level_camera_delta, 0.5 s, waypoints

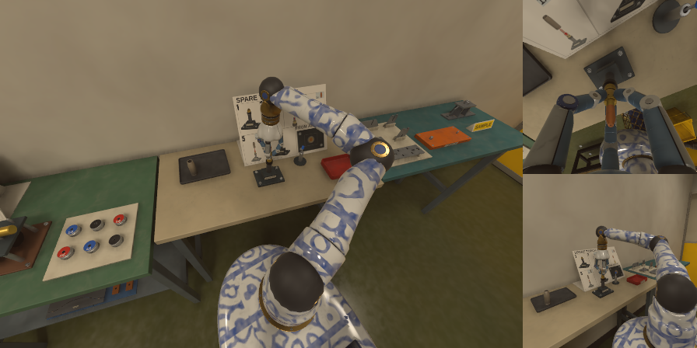R 31 534 560, 1 100 1, 74 0 -67, 12, tips 0 -13 146, 12 8 147, -11 9 146. Base. Camera 678, 0 76 65, 100 0 0

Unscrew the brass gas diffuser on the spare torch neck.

R498502498499519500505t500497500i503501501m497501500 B500500500
